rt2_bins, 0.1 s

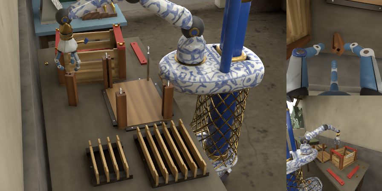R 657 -38 998, 0 0 -100, 38 92 0, 60, tips 0 -38 146, 33 19 147, -33 19 147. Base. Camera 716 1535 1953, -21 -78 -59, -97 26 0

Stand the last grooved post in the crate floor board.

0 129 128 120 128 128 128 147 128 128 128 128 128 128 128 128 128 128 128 128
